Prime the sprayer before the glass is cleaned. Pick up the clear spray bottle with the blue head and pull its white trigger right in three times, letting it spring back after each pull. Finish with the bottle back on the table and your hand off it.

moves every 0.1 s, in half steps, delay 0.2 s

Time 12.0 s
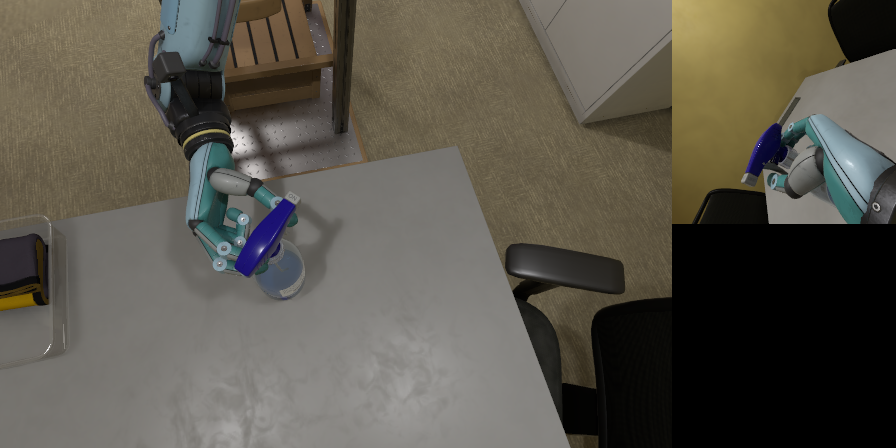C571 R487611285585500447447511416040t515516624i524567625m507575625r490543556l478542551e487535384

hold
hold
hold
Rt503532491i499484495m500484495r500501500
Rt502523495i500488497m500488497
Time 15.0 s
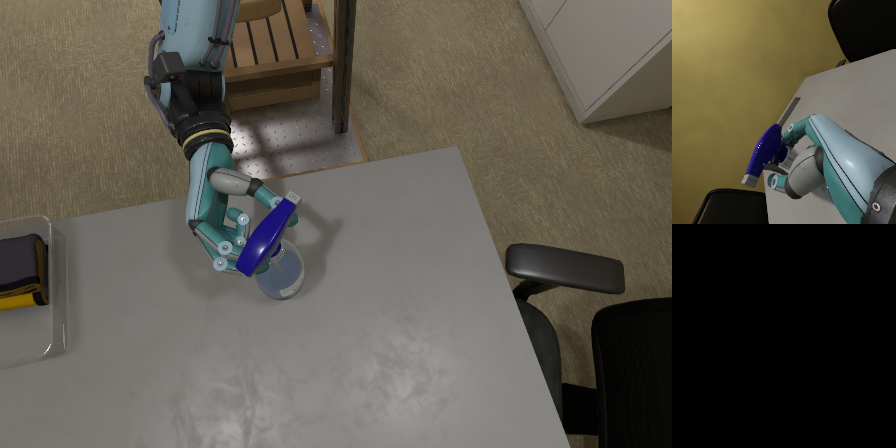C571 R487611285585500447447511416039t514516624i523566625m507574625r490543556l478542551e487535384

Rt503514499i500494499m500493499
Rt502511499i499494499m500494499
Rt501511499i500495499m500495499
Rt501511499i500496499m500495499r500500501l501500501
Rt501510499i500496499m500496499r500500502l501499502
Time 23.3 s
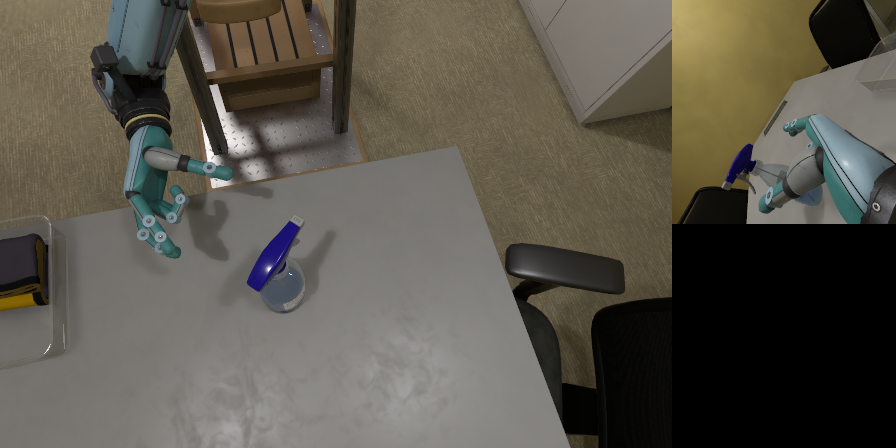C571 R461627299585500447447511416096t515488623i524606624m507606626r490540566l478539560e479546365

done
